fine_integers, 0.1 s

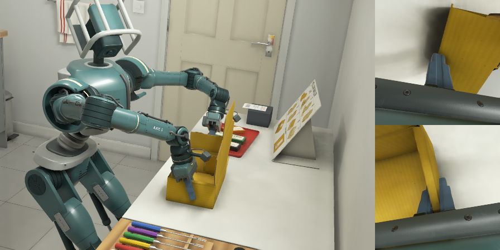R 497 -172 838, 34 5 -94, 14 -99 0, 8. L 443 140 883, 8 -55 -83, 12 -82 56, 0. Base. Camera 930 -1521 1609, -31 88 -35, 93 36 9
49679,-17156,83758,-30641,-2134,-5425,831,44302,13979,88344,25425,1911,593,0,0,0,0

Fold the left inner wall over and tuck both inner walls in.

49583,-16922,83470,-30588,-2124,-5267,62,44311,14001,88224,25390,1839,495,74,-6,4,1
